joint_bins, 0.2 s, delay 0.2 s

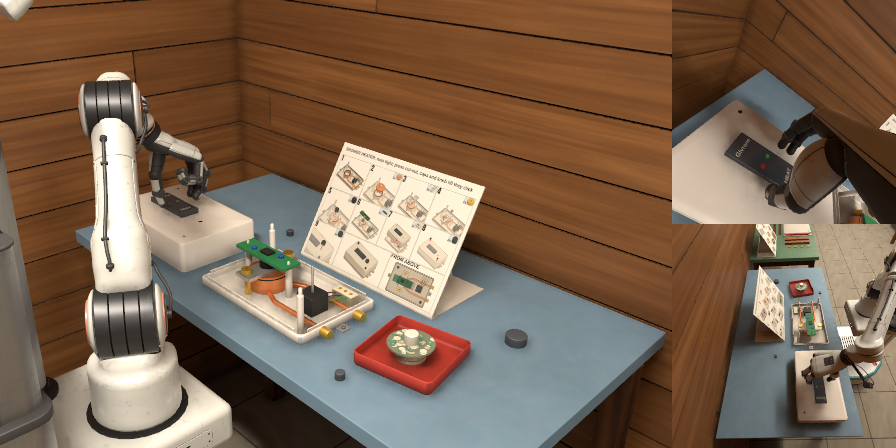R joints -60 28 81 -57 67 59, 496 539 118, -1 0 -100, 100 -2 -1, 68, tips 21 22 177, 34 111 178, 9 111 178, -14 57 94, -31 56 84. Torso joints 441. Base. Camera -384 -929 787, 64 65 -41, 72 -70 2

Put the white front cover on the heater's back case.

128 129 128 128 127 129 128 128 128 128 128 128 128 128 128 128 128 128 128 128 128 128 128 128 128 128
